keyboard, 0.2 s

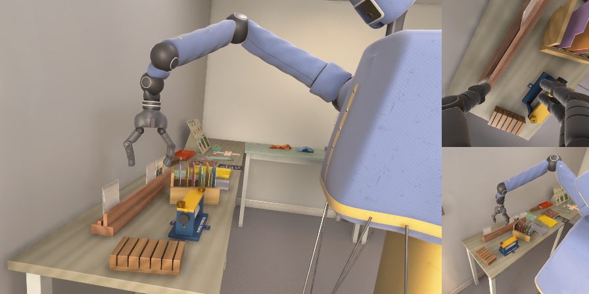R -229 218 859, 1 100 -1, 92 -1 38, 96, tips 0 -60 177, 15 58 178, -15 58 178. Camera 428, 2 17 99, 100 -9 0

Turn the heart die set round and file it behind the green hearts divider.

> a25 s30 q15
